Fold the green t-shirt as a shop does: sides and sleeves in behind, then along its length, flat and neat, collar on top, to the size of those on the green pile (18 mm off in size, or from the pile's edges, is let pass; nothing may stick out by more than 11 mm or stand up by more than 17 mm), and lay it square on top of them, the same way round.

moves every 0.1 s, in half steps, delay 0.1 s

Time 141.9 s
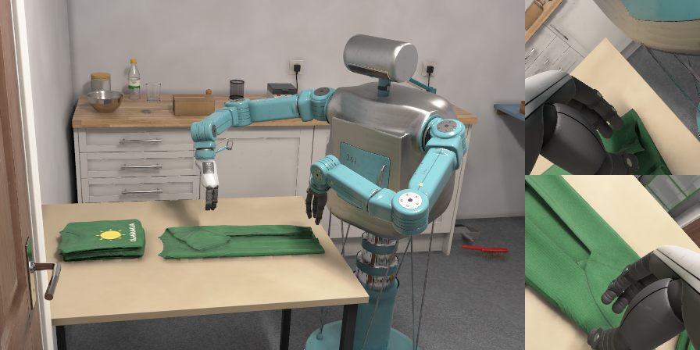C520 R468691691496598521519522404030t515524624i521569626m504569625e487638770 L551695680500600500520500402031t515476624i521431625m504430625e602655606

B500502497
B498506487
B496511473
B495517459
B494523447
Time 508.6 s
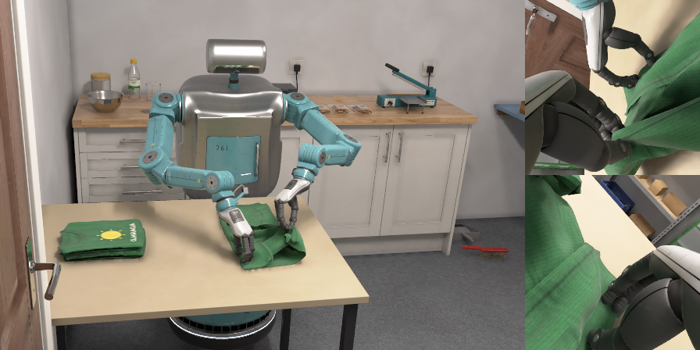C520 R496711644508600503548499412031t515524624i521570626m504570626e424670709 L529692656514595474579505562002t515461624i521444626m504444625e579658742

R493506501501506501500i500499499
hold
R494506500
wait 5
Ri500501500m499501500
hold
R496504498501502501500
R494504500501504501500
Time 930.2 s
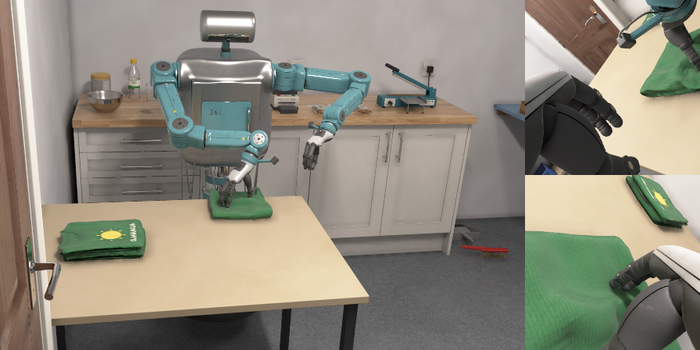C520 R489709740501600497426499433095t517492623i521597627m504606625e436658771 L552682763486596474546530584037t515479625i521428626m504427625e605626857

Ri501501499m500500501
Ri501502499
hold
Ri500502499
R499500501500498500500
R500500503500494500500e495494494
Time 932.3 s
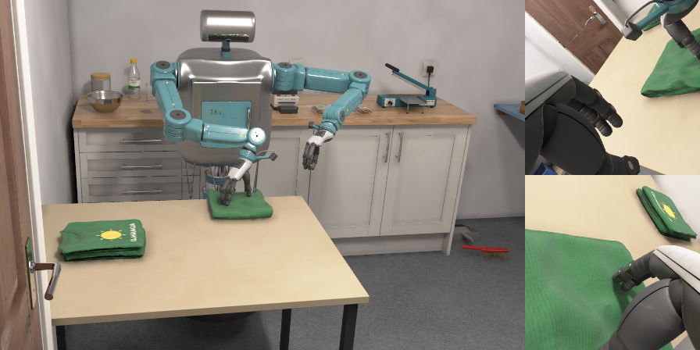C520 R489707741502600497434499425096t516488623i521606624m504606625e433649765 L552682763486596474546530584037t515479625i521428626m504427625e605626857

R500496500500498500500
hold
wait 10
R500498500t499502501i500499500m500498500
R501490501500498500500t499512501i500494501m500493500 Lt500505500i500494500m500495500
R501478501500496500500t500516501i500489501m500488500e499476490 Lt500511500i500489500m500489500
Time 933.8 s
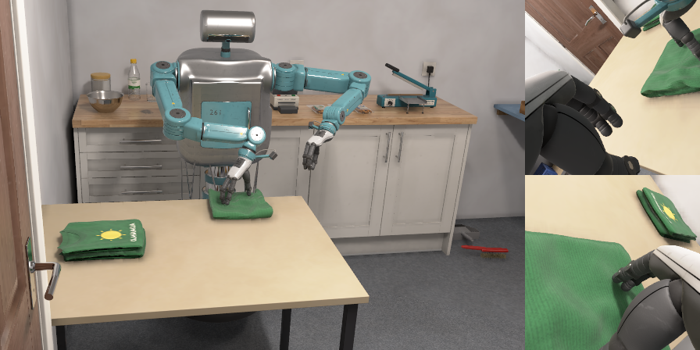C520 R489706741502600497435499424096t515489623i521605624m504605625e433649765 L552682763486596474546530584037t515479625i521428626m504427625e605626857

R500472500500494500500i500486501m500487501e498462486 Lt500516500i500484500m500484500
R499468501500494500500t500505500i500495500m500494500e496458484
R500470503501492501500t500502500i500496500m500495500e495464488
R500470503500492500500t500504501i500499500m500499500e495466488
R497474503499488501500t500509500i500496500m500498500e492462488
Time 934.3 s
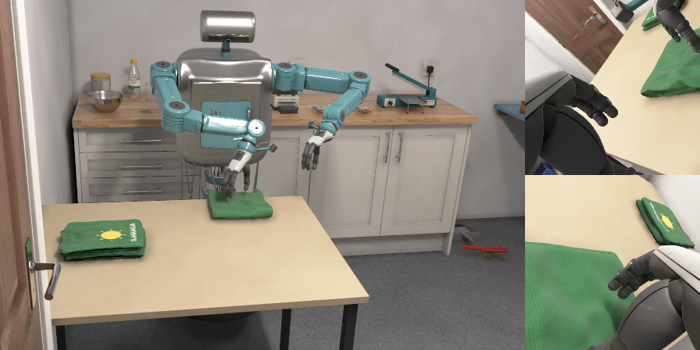C520 R489699741502600497440499420073t515504624i521591625m504591625e432639761 L552682763486596474546530584070t515495625i521411626m504411625e605626857

R496478504497484503500t500501500i499500500e489460488
R491480505496478504500t500497500i500499500m500498500e485466490
R488480505494476503500
R483482505494476503500 L492502500500498500500
R480482505493476504500 L483502499
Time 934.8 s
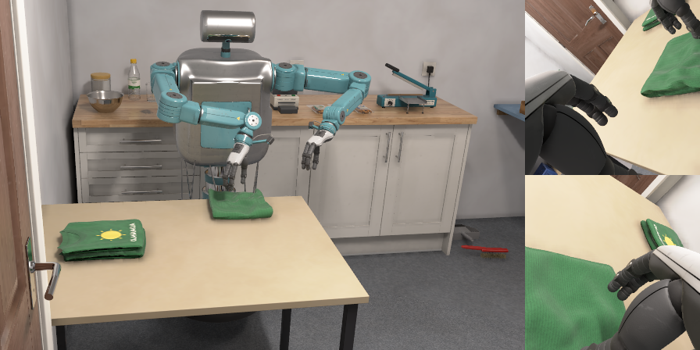C520 R487693742501600493454494411070t515505625i521590626m504589625e427632759 L552682763486596474546530584070t515496625i521411626m504411625e605626856

R476484506493474504500 L476502500497496500500
R473482506493472504500 L473502500496496501500
R471486507493472504500 L470504500496494501500
R471488507493472504500 L467504500497494503500
R471490507493472504500e461476496 L465506500499494501500
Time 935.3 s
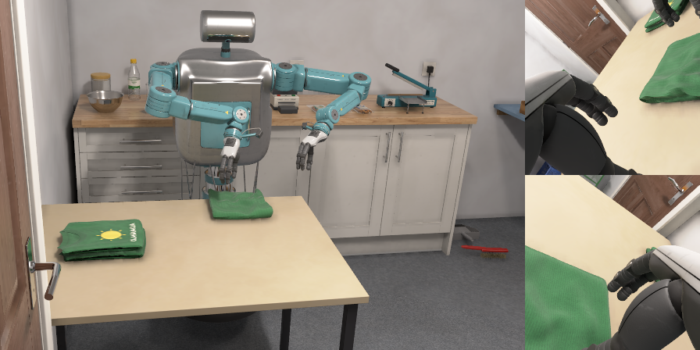C520 R481689744500599486477486404070t515505625i521590626m504589625e417627757 L546683763486595471542532585071t515496625i521411626m504411625e604628854

R473492509493472504500e462474497 L462504500496494501500
R474494510491472502500 L459504500496494501500
R477498510491472502500 L459504500496494501500
R481500512490470501500 L457506501496492501500
R483502511490468498500 L456506500496492501500
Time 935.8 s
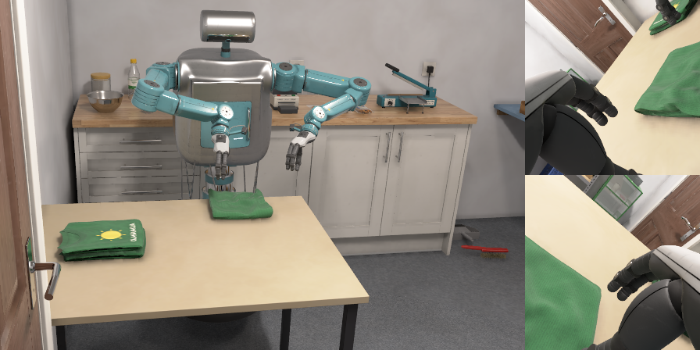C520 R474687746501598479503479402070t515505625i521590626m504589625e407622756 L536684763487594468537535586071t515496625i521411626m504410625e603633848

R484500512489468497500e450504505 L456506500496492501500
R482500513487470495500e452504507 L456504500496494501500
R484502515489472497500 L457506501496494501500
R485502514490472495500 L457504501496492501500
R487500512492474497500 L459504500497492503500
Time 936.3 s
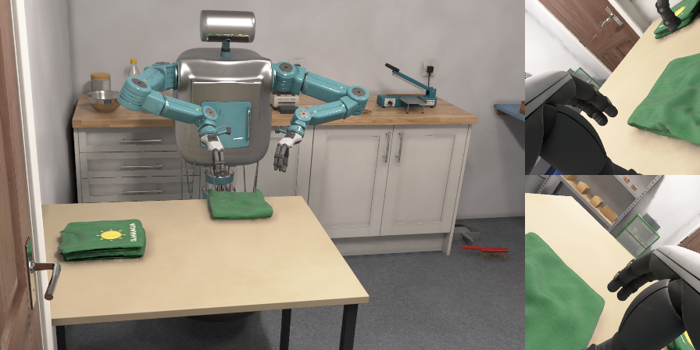C520 R470687749511595470528468409070t515505625i521589626m504589625e395622758 L524685763488592463531539587071t515496625i521411626m504410625e600642839

R485500514492474497500 L459506500497494503500
R488502514492476497500 L463506501496494501500e480528467
R490502512492478497500 L466506502496494501500
R491500511492480497500e454516515 L469504499
R493500510494482497500e454520518 L472504499497496500500
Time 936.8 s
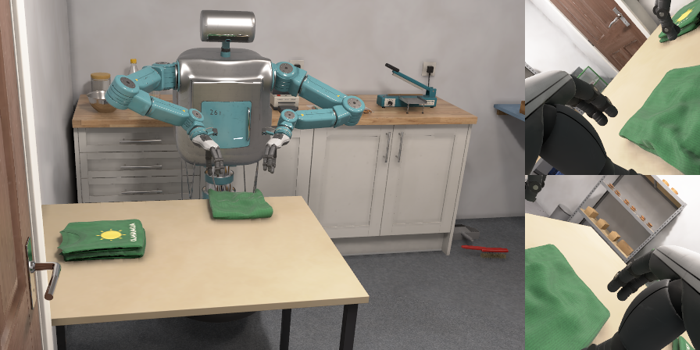C520 R468687752521592466546460421070t515505625i521589626m504589625e384623761 L515686763488591459525542587071t515496625i521411626m504410625e594650831

R493502510494484497500e461516517 L476504500497496500500
R494500508494486497500e467508514 L479502501499496501500
R497500506497490500500e480506511 L487502501
R499500501
R500500500500500500500 L500500500
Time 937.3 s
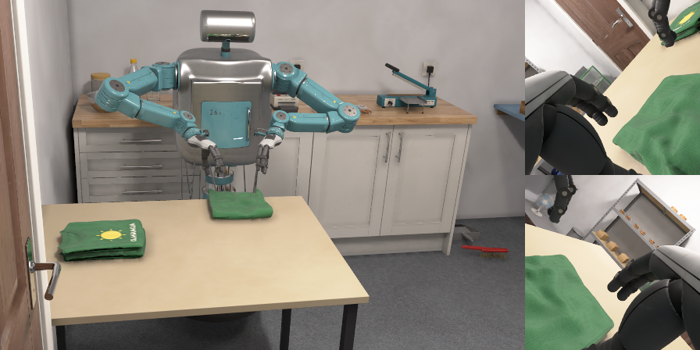C520 R466687754526590465555457428070t515505625i521589626m504589625e377626765 L509687763489590458522543587071t515496625i521411626m504410625e591654827

hold
hold
B496500500
B483500500
B468500500
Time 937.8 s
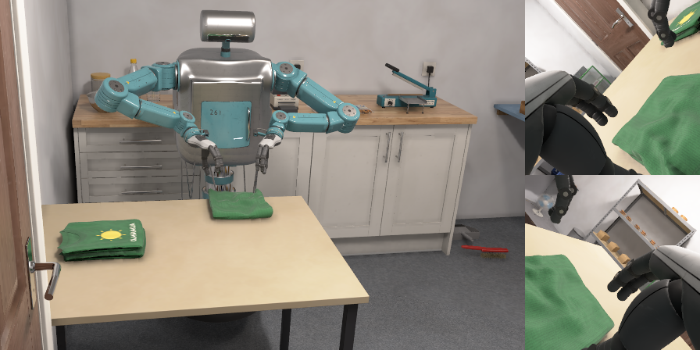C520 R466687755526590466554457428070t515505625i521589626m504589625e376626767 L509687764489590458522543587071t515496625i521411626m504410625e590653830

B459501499
B460501499
B472500500
hold
hold
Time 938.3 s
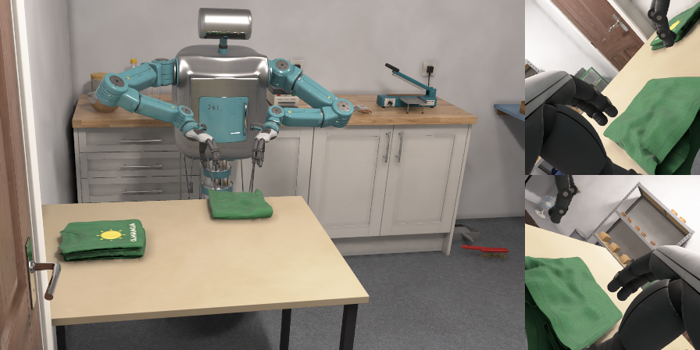C520 R462687774526590465554456428070t515505625i521589626m504589625e373626784 L505687783489590458522544587071t515496625i521411626m504410625e587653846

hold
hold
hold
hold
hold
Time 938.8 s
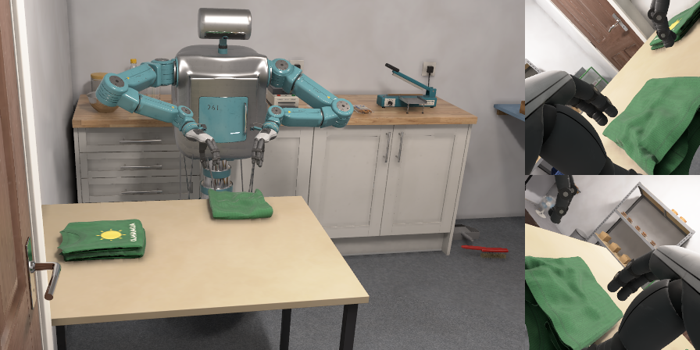C520 R463687773526590465554456428070t515505625i521589626m504589625e373626783 L506687781489590458522543587071t515496625i521411626m504410625e587653845

hold
R500504500497500497500t500498500i500501500m500502500 L499504501496500501500t500502500i500498500m500498500
R500510500492500494500t500492500i500507500m500507500e493532507 L497510500491500502500t500508500i500492500m500492500
R500514500489502491500i500508500m500508500e490544510 L497514500487498504500
R500516500488502492500e491548511 L497516500484498504500
